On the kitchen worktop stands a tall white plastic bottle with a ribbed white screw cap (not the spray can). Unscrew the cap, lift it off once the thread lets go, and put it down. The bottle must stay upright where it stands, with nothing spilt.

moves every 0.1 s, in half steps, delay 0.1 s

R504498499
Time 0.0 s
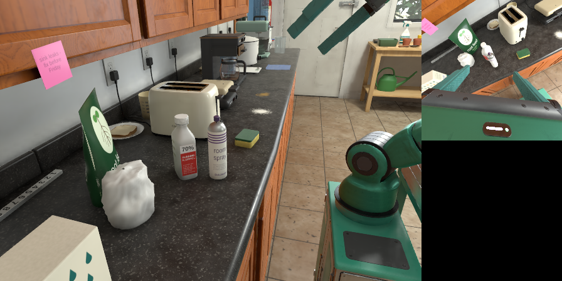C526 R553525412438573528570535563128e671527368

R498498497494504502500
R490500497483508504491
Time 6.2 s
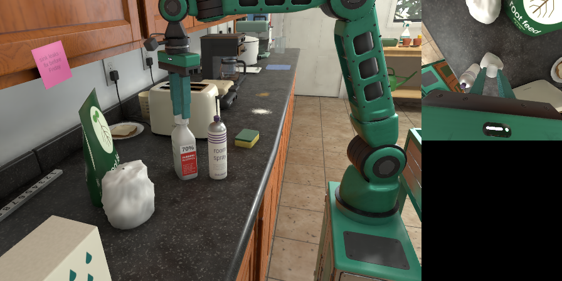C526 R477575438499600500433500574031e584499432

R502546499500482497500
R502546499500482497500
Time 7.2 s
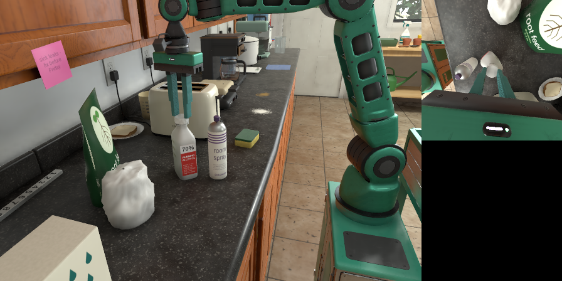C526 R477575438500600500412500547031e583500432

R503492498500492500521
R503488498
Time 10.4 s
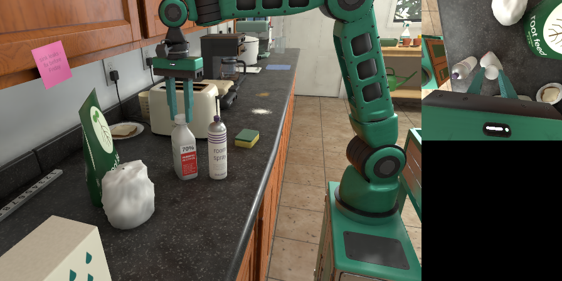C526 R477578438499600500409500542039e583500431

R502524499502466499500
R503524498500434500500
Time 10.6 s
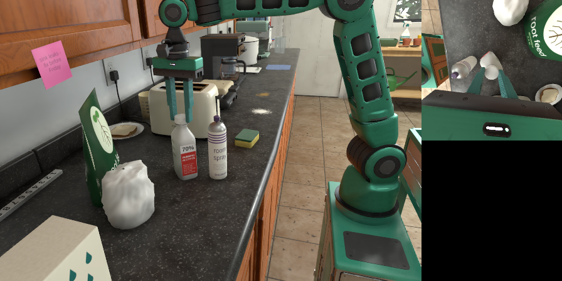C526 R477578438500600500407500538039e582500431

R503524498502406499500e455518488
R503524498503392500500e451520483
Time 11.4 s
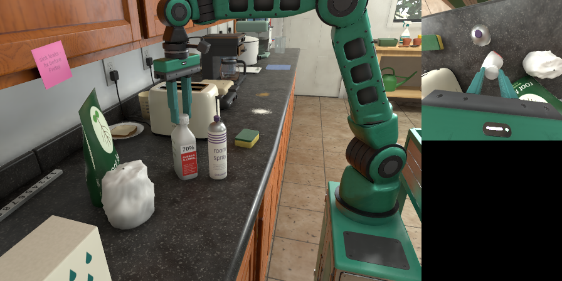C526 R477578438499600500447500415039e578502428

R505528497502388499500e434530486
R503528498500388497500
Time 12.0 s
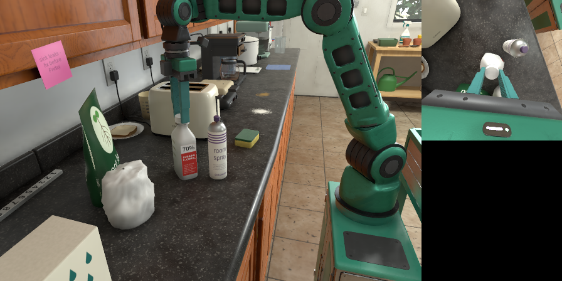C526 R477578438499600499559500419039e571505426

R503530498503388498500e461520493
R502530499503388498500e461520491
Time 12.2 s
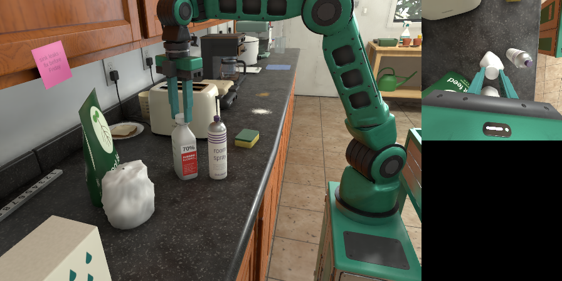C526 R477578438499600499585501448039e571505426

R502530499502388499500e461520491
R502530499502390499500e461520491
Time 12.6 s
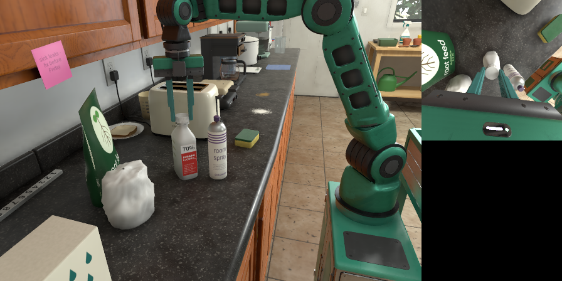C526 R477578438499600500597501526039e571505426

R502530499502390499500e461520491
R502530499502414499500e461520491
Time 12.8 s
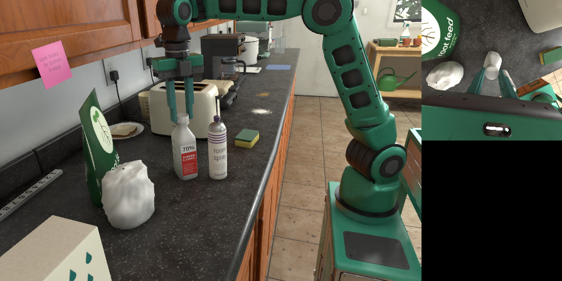C526 R477578438499600500579501561039e571505426

R502528499500438497500e465518495
R502514499500464497500e470514514
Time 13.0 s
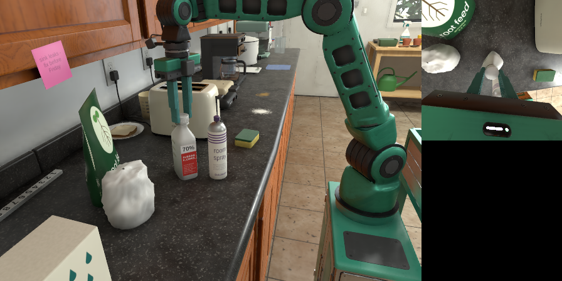C526 R477578438499600500556500583039e571505426

R502496499499482498500
R504488499
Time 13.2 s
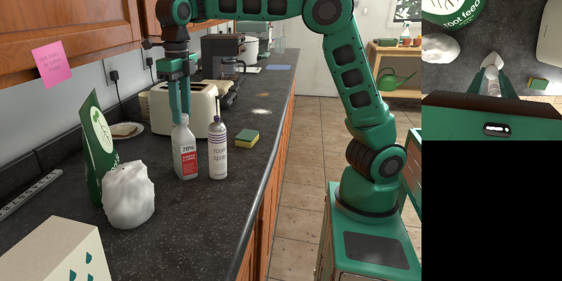C526 R477578438500600500543500590039e572504427

R506486498
R505492497
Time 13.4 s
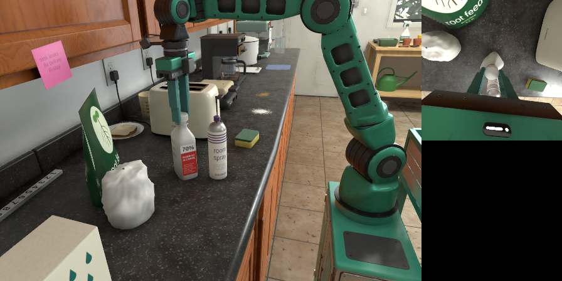C526 R477577438500600499541500591039e572504430

hold
hold
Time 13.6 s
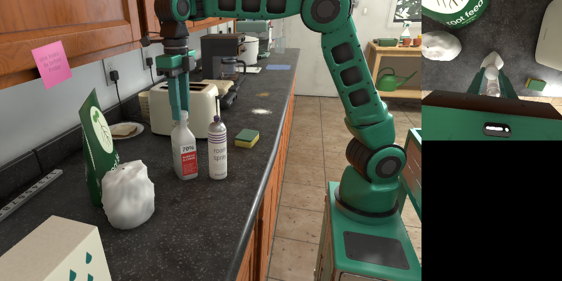C526 R477576438500600499541501591039e572504431

hold
hold
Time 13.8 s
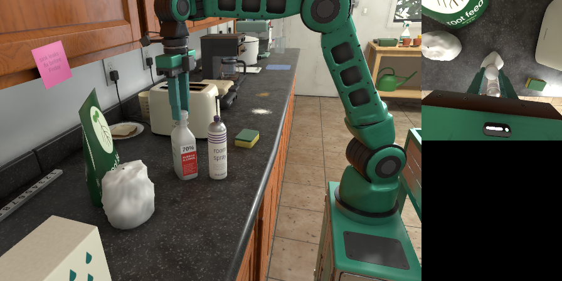C526 R477575438500600499541501591039e572504431

hold
R506502498
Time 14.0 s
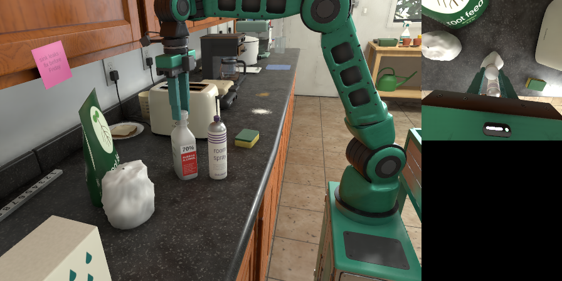C526 R477575438500600499541501591039e572504431

hold
hold
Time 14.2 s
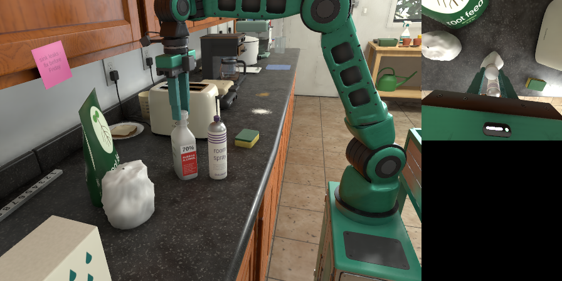C526 R477576438500600499541501591039e572504431

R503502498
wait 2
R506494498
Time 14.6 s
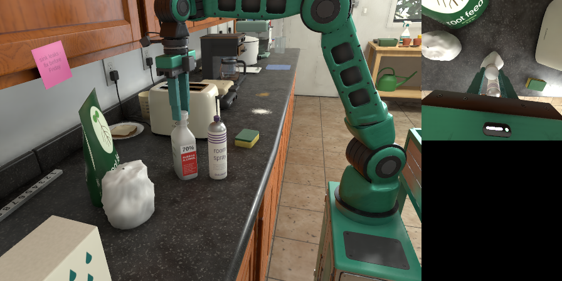C526 R477576438500600499541500591039e572504431

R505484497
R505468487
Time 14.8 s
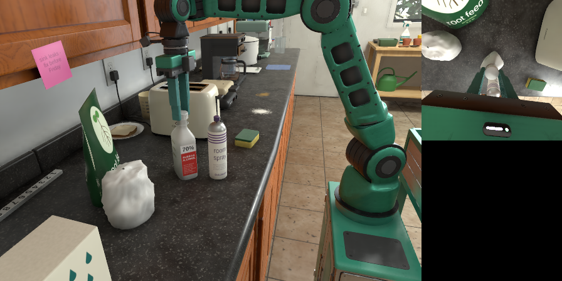C526 R477575438500600499541500591039e572504431

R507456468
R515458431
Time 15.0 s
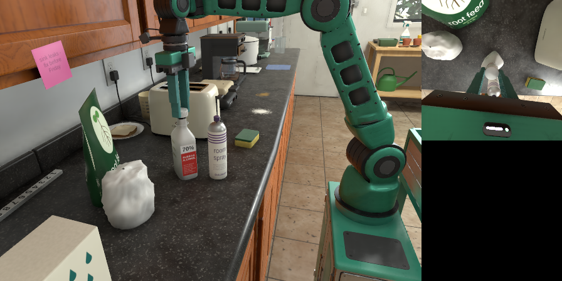C526 R477572437500600499541500591039e572504434

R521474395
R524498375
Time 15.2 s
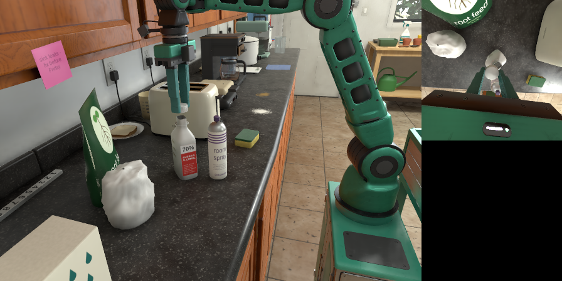C526 R478568431500600499541501591040e574503436

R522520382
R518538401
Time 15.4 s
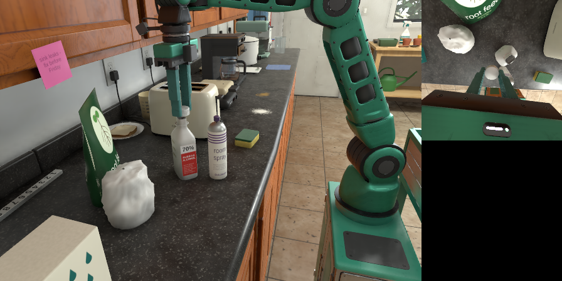C526 R480567418500600500541500591040e576502431

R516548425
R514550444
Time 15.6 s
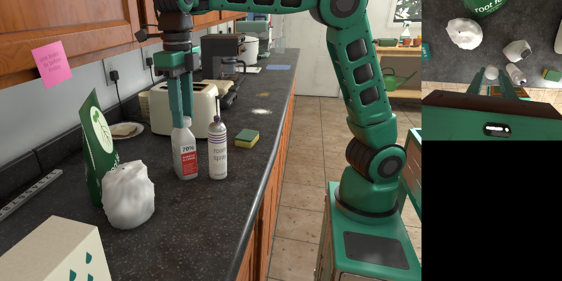C526 R482570407500600500541500591040e576502424

R513552449
R510568456e496512439
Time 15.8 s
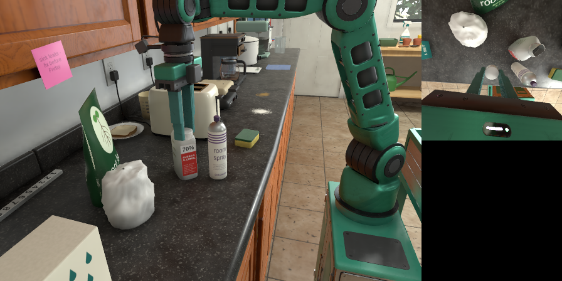C526 R483576401500600499541500591039e577503417

R509584467501500502500e498512442
R507596478e490518441
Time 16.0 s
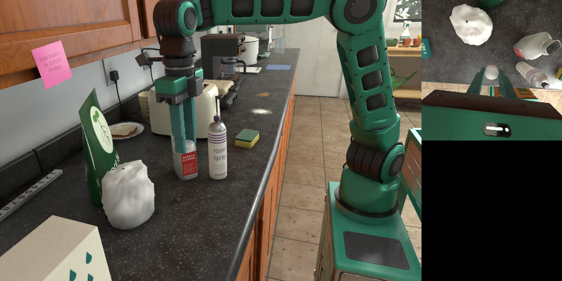C526 R484582396501600499541500591039e579503410

R504608485
R504614492
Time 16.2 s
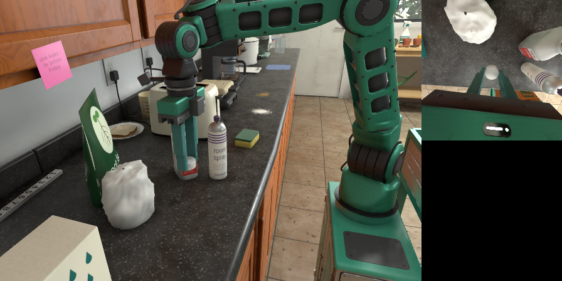C526 R484593394501600499541500591039e582504404

R503608500
R502586503
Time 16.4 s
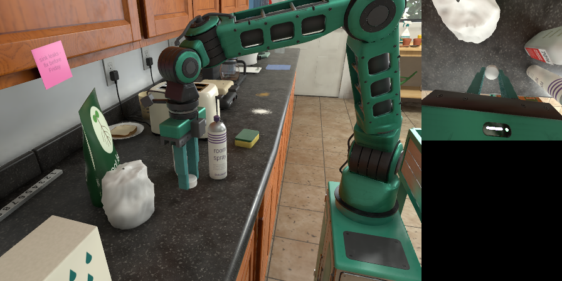C526 R484605393501600500541500591039e581506398

R503560500
R503536500
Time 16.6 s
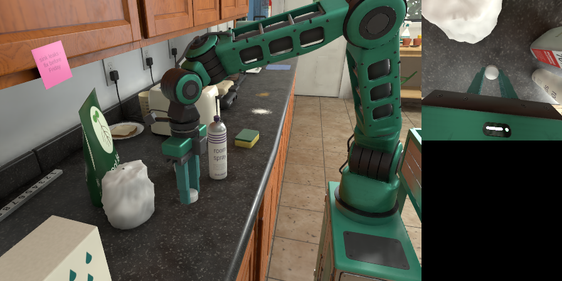C526 R484615393501600500541500591039e579508394

R504524499
R503514498
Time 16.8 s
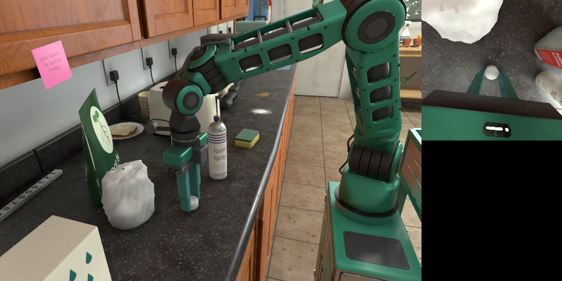C526 R484620394500600500541500591039e578509392

R503508498
R503504498
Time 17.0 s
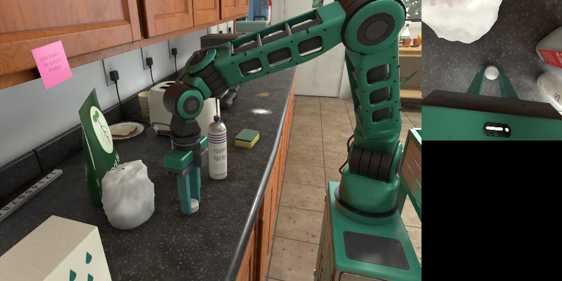C526 R484621394500600500541500591039e577509392

R504502499
hold
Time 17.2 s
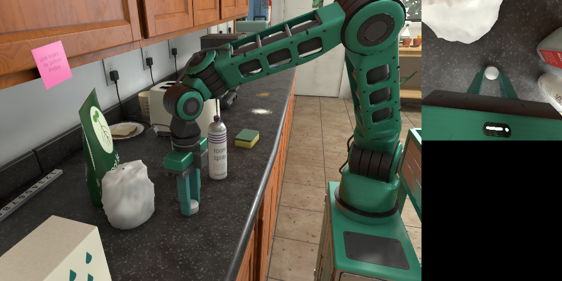C526 R484622394500600500541500591039e577510391

hold
R504502499500500500523
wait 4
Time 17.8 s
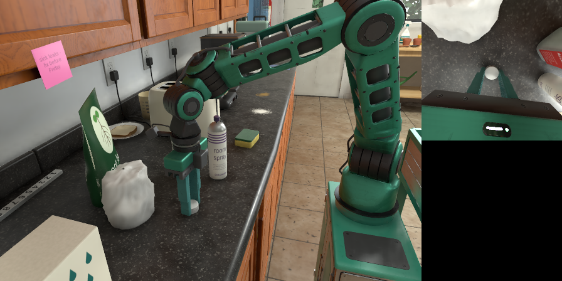C526 R484622394500600500541500591039e577510391

hold
R502490499
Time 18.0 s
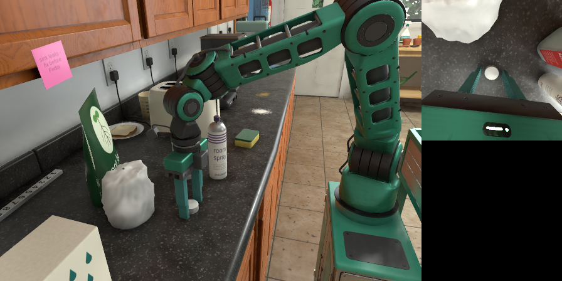C526 R484623394500600500541500591062e577510391

R503476498
R504456499
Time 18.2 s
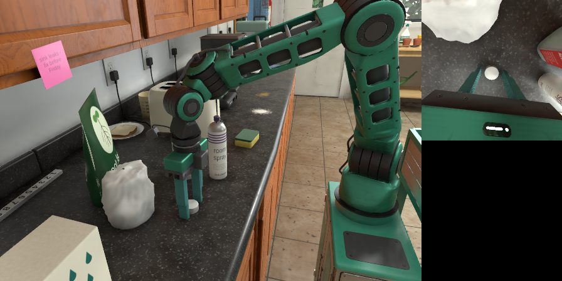C526 R484622394500600500541500591062e577510391

R504430499
R502408499499500508500
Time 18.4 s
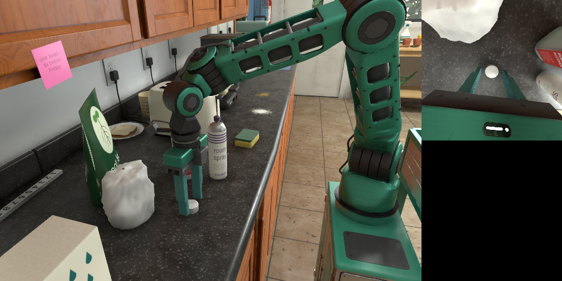C526 R484618393500600500541500591062e578508393

R500396497495500523500
R499396496491500539500
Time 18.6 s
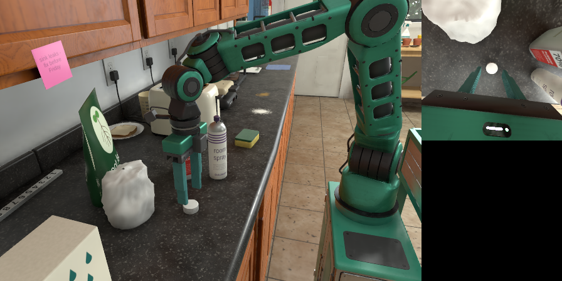C526 R484609394498600499541502591062e582506397

R497408495488500545500e589462557
R497424495488500545500e582464592
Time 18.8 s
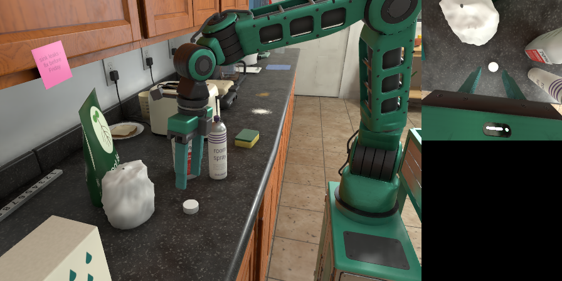C526 R483598393485599495540510591062e594501402

R499426498488500545500e568470624
R502424499490500544500
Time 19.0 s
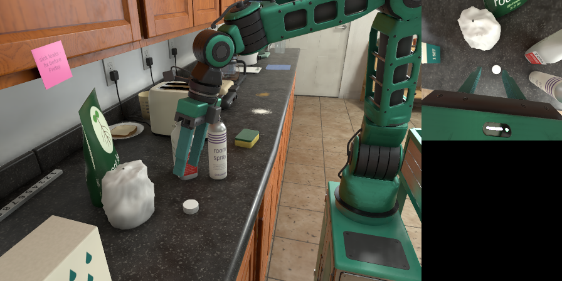C526 R482590393470595490538521590062e604496413

R499420498491500543500
R503426500494502533500
